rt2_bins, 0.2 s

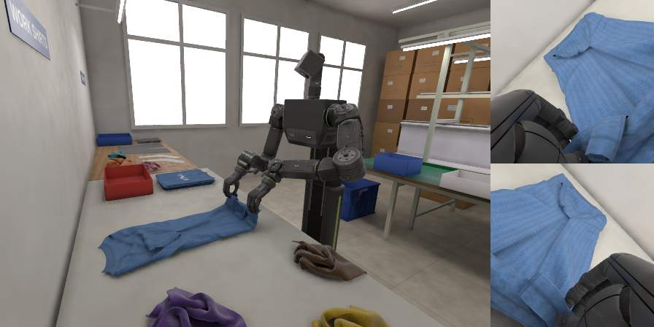R 477 -88 82, 3 0 -100, 100 -1 3, 3, tips 15 34 103, 17 49 105, 4 49 105, -10 45 102, -23 46 92. L 476 93 82, 8 0 -100, -100 1 -8, 4, tips 14 -34 103, 18 -50 105, 3 -50 105, -11 -46 103, -23 -46 92. Base. Camera 1041 835 514, -55 -80 -24, -83 56 3

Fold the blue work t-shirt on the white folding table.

0 128 128 128 128 128 128 255 128 128 128 128 128 128 128 128 128 128 128 128 128 128 128 128 128 128 128 128 128 255 128 128 128 128 128 128 128 128 128 128 128 128 128 128 128 128 128 128
